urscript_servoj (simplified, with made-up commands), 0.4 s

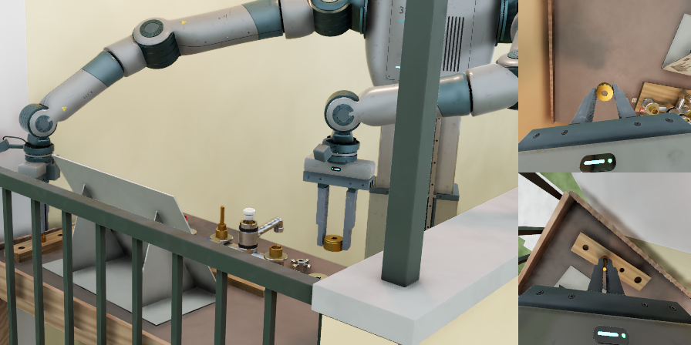R joints 43 75 -83 41 -66 57 -134, 363 -871 60, 0 -1 -100, -100 -2 0, 8. L joints 79 -5 -101 78 -99 78 -105, 551 -157 173, 0 0 -100, -18 -98 0, 39. Torso joints 898. Base. Camera 1998 -38 701, -95 -18 -26, -20 98 4
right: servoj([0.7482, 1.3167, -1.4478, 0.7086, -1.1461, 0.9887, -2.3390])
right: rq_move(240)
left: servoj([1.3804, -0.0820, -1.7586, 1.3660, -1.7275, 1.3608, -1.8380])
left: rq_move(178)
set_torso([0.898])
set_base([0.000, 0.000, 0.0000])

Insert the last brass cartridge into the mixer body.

right: servoj([0.7742, 1.3728, -1.4495, 0.7955, -1.1803, 0.9991, -2.2918])
right: rq_move(255)
left: servoj([1.3810, -0.0812, -1.7584, 1.3684, -1.7277, 1.3610, -1.8365])
left: rq_move(203)
set_base([0.000, 0.000, 0.0004])
